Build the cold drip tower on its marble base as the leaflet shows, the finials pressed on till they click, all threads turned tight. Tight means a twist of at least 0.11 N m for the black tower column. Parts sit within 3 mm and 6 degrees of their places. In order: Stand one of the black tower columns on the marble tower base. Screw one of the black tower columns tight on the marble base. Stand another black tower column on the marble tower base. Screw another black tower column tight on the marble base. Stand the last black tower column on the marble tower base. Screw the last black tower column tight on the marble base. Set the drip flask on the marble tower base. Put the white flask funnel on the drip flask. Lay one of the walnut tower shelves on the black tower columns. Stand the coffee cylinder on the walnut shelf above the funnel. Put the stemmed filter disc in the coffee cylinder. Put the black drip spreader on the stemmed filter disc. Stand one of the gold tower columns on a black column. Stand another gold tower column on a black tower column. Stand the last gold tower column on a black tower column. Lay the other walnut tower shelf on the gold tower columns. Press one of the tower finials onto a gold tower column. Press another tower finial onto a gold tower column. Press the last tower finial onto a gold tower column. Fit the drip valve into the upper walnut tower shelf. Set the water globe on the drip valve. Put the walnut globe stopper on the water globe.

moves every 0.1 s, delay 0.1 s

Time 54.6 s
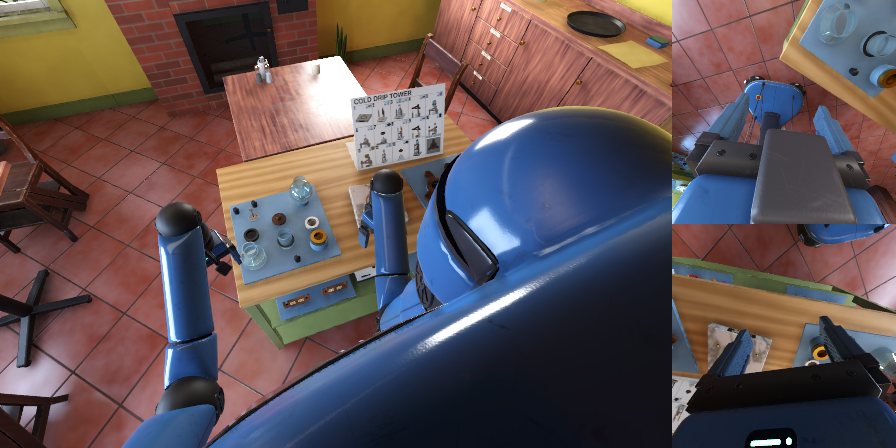C557 R523693364500600500424500435094e527653287 L419674324500600500576500565094e435641250 E460556

hold
R500494500502500500500 L495502495
R500485501506500500500 L486505488
R500476502510500500500 L477507479
R499470502513500501500 L471508472
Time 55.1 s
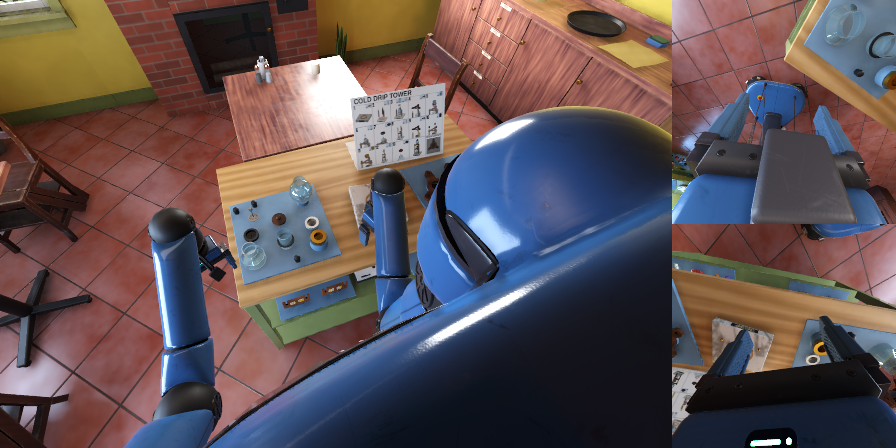C557 R523688365500600506424504435094e527654285 L414676321500600500576500565094e434642248 E460556

R499469503513500501500 L467510468
R500473502511500500500 L466510467
R500482502508500500500 L466510468
R500493501 L466510469
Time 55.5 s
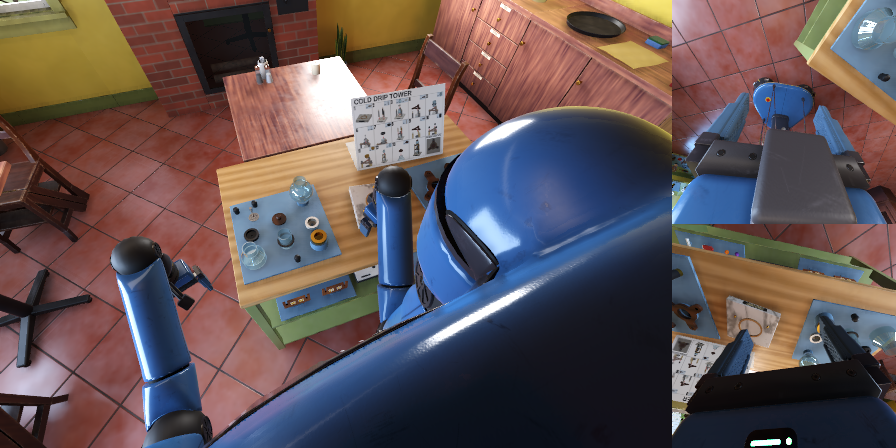C557 R523676366499597524424515437094e527654281 L400680307500600501576499565094e431647239 E460556

L466511469
L465511468
L465510468
L466510468
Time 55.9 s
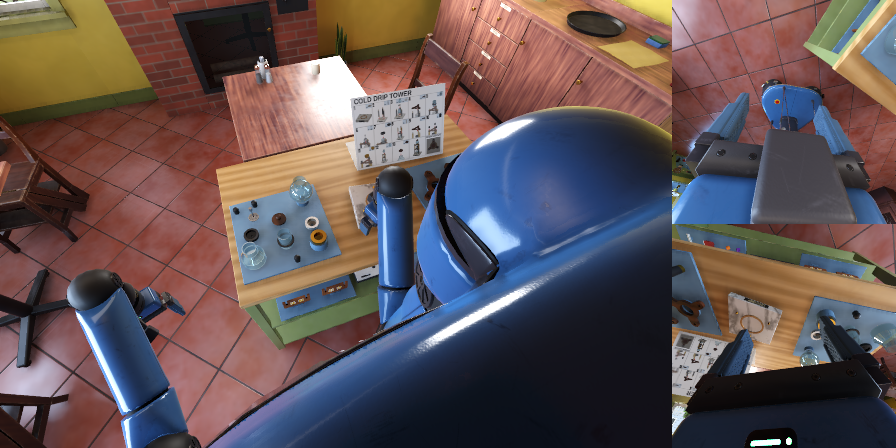C557 R523675366499597526424516437094e527654280 L385685292501600500576499565094e428649230 E460556

L470510471
L474508475
L483505484
hold
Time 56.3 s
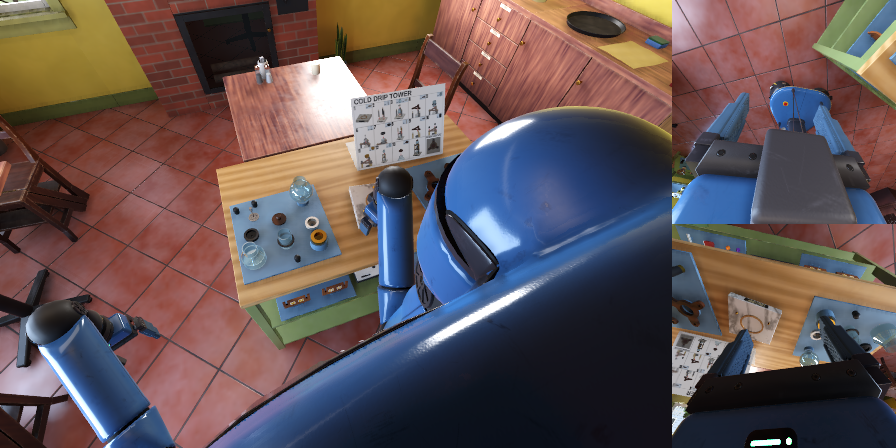C557 R523675366499597526424516437094e527654280 L372689280500600501576499565094e426650225 E460556

L500500500
hold
hold
hold
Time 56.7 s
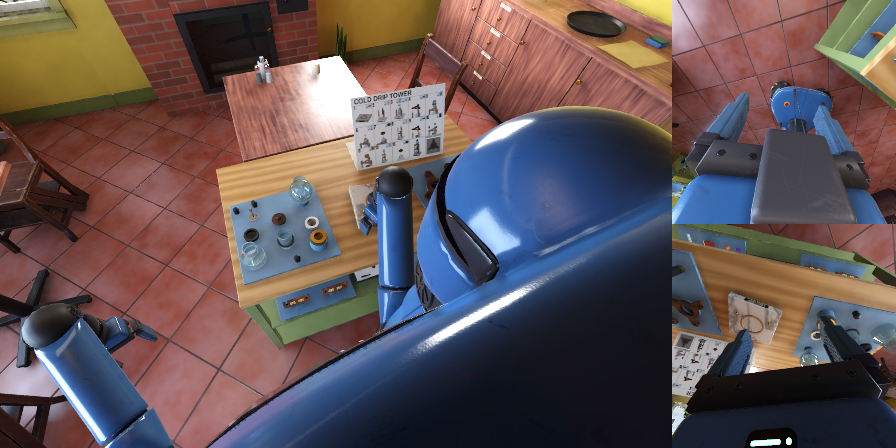C557 R523675366499597526424516437094e527654280 L371689280500600500576500565094e426650224 E460556

hold
B500496499
B501490498
L501499501 B501483497
B502476495
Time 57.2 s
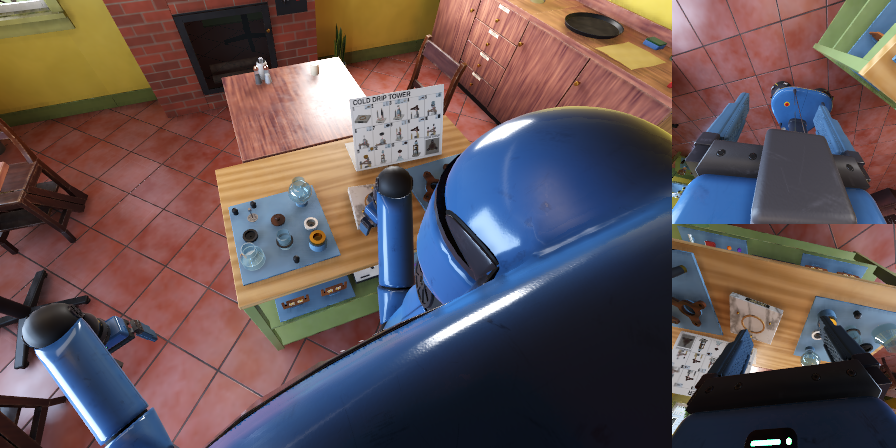C556 R524675367499597526424516437094e528654281 L372690280500600500576499565094e427650225 E460556

B502469494
B503464493
B503459492
B503454491
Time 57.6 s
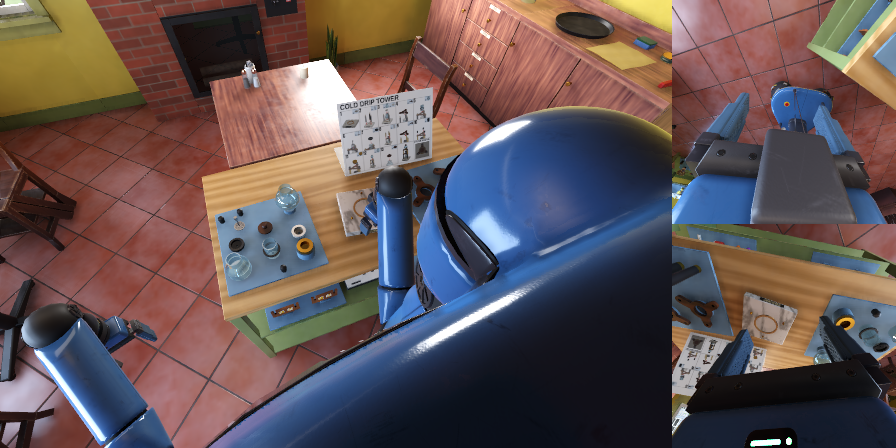C557 R523675366499597526424516437094e529654282 L371689280500600500576500565094e427650226 E460556

B503450490
B504447489
B504444489
B504442489
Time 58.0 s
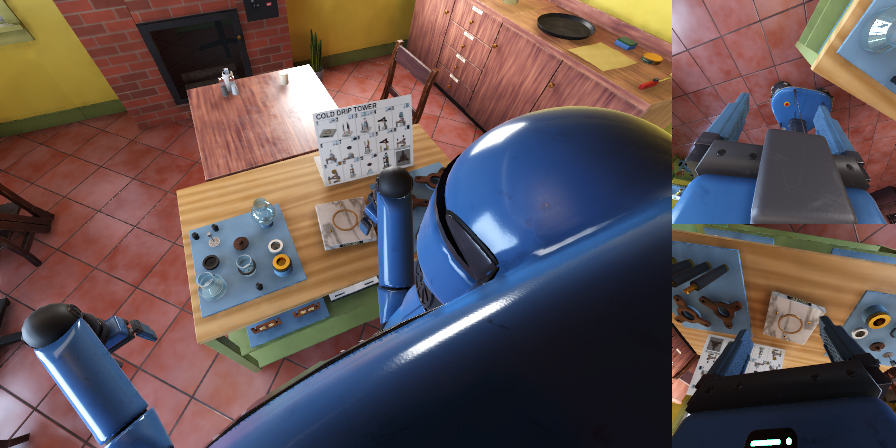C557 R523675366499597526424516437094e527654280 L372689280500600500576500565094e426650225 E460556

R501500501 B503440488
B504440488
B504440488
B504441488
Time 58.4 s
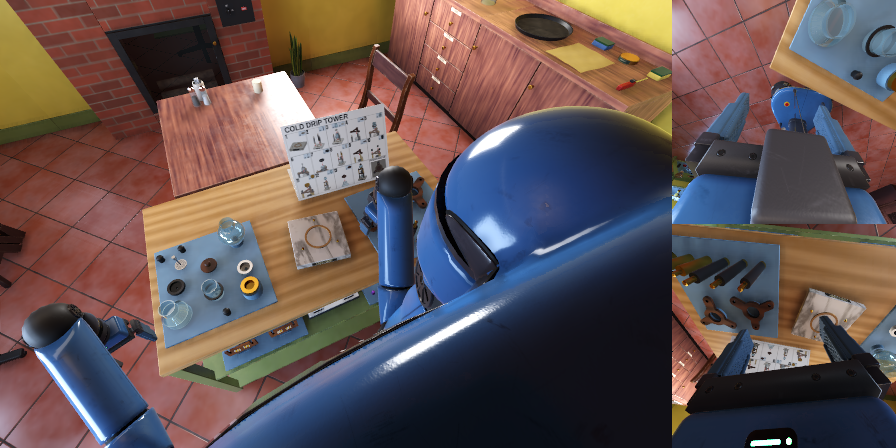C557 R523675366499597526424516437094e527654280 L371689280500600500576500565094e426650224 E460556

B503443489
B504446489
B504449490
B503452491
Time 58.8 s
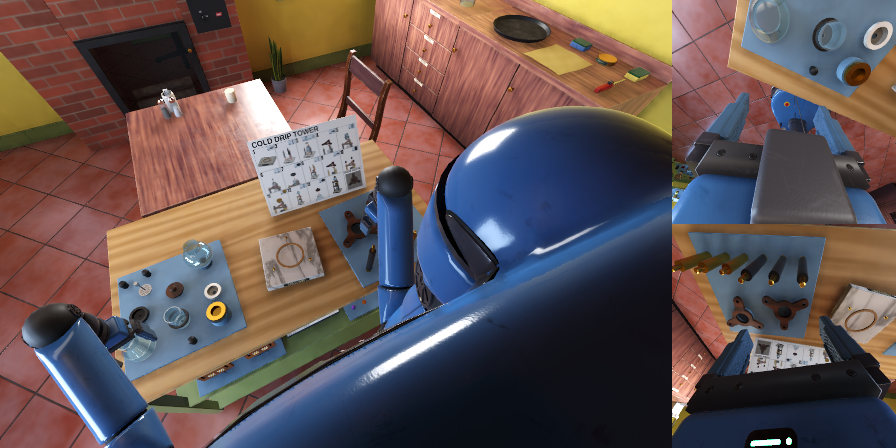C557 R523675366499597526424516437094e529654282 L371689280500600500576500565094e427650226 E460556

B502457492
B503463492
B503468493
B502474495
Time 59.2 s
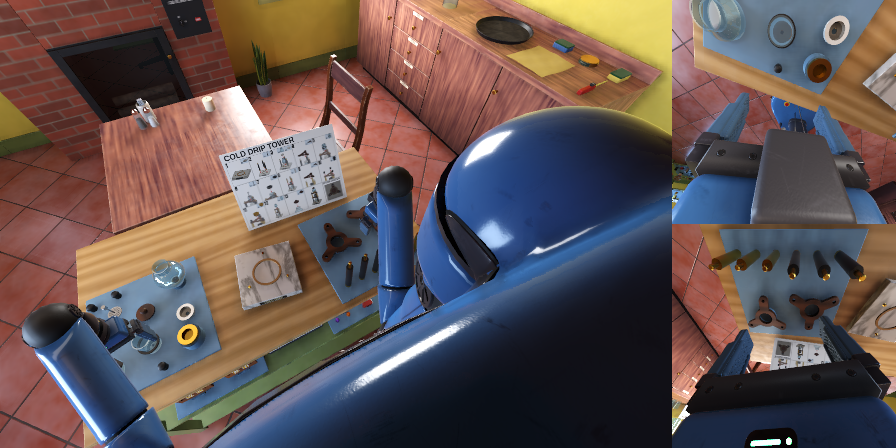C557 R523675366499597525424515437094e526654279 L371689279500600500576500565094e425650224 E460556

B501481497
B501488497
B500494498
hold
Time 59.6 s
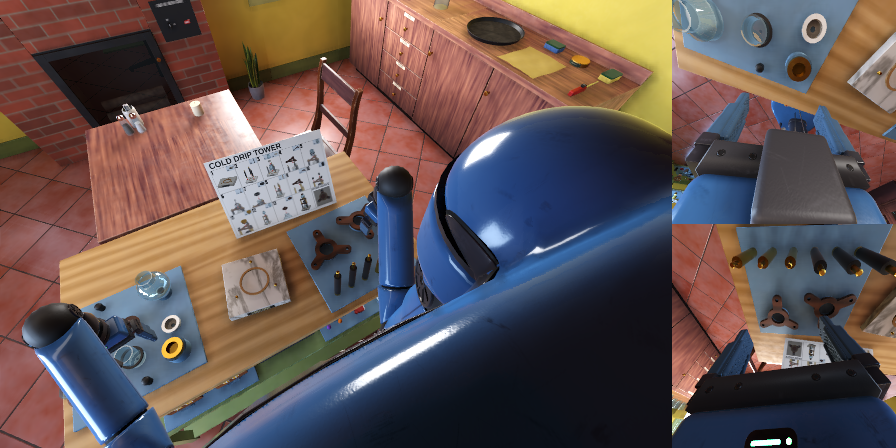C557 R523675366499597525424515437094e526654279 L371689279500600500576500565094e425650223 E460556

hold
hold
hold
hold
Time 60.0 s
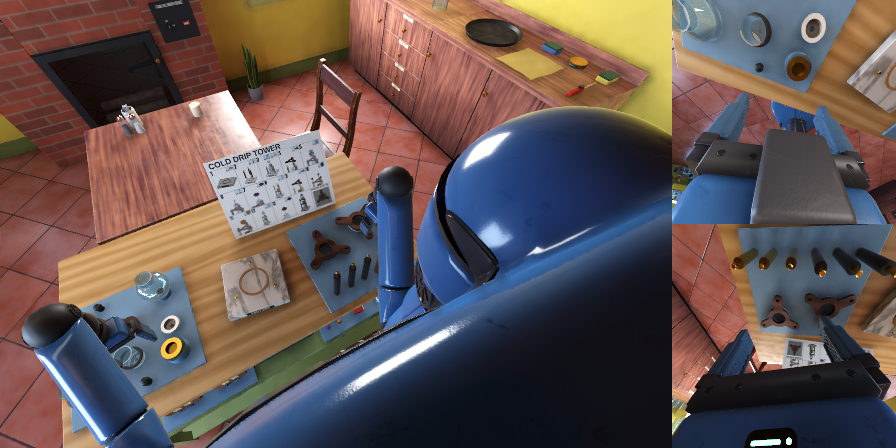C557 R523675367499597526424516437094e527654281 L371689280500600500576500565094e426650225 E460556

hold
hold
hold
hold
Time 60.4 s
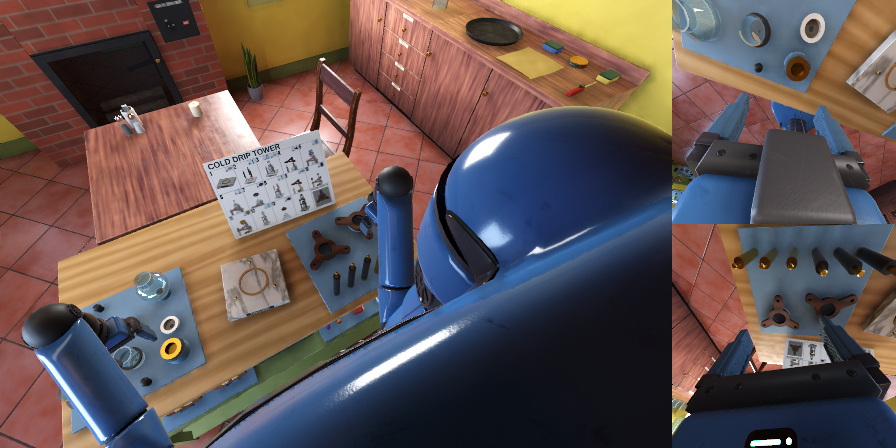C557 R523675366499597526424516437094e527654280 L371689280500600500576500565094e425650224 E460556

R495502495499496499460
R490505490498492499460
R486507485497489499460
R483508482496486498500
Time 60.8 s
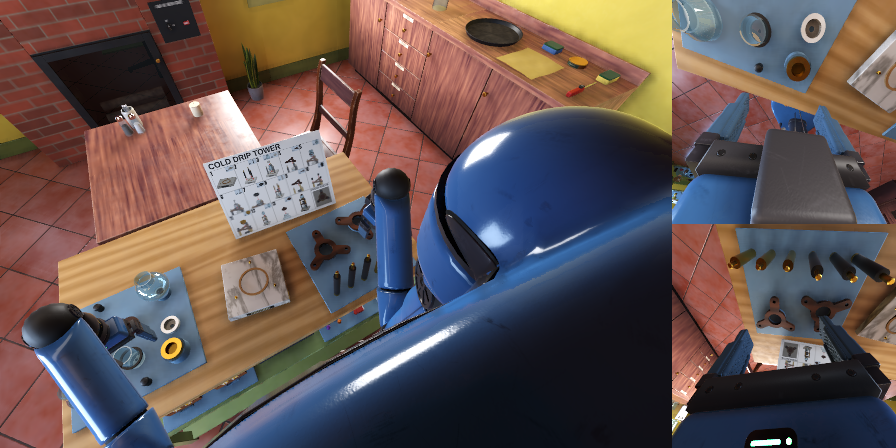C557 R521676364498597524428516432094e527654278 L371689280500600500576500565094e426650224 E460556

R481509481495485498500
R481509480495485498460
R481509480496484498472
R481509481496484498500
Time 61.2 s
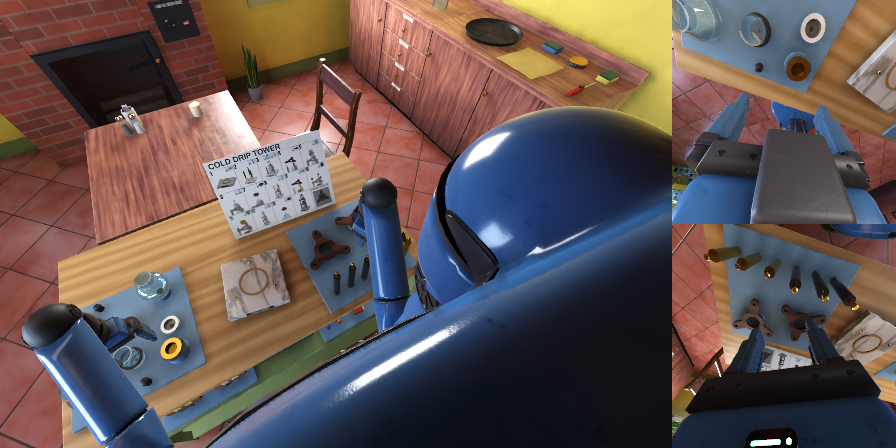C557 R513680356497599517445513417054e527654274 L371689280500600500576500565094e426650224 E460556

R481509480495484498500
R481510480495485498500
R482509481495485499500
R482509480495484499500
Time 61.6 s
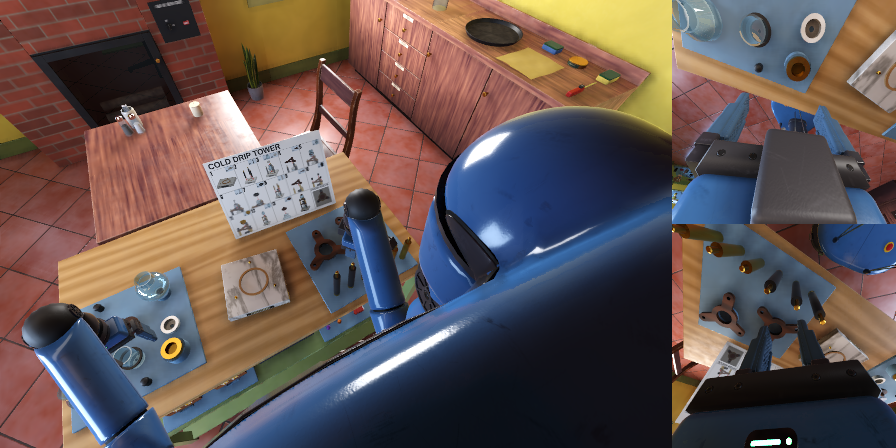C557 R503685346498600509470508405038e529654269 L371689280500600500576500565094e426650224 E460556

R482509480496485498500
R483508482496486498500
R486507486496488499500
R490505489497491499500
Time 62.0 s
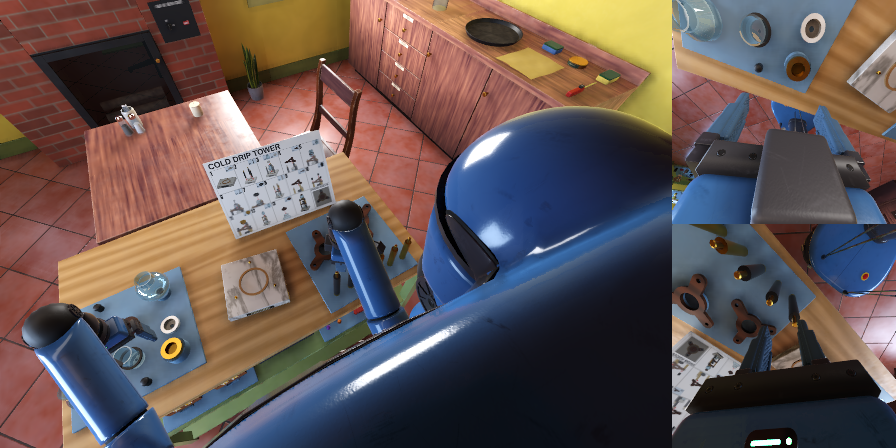C557 R496689338500600502493502400038e530654268 L371689280500600500576500565094e426650224 E460556

R495502494
hold
R500500500
hold
R500502500
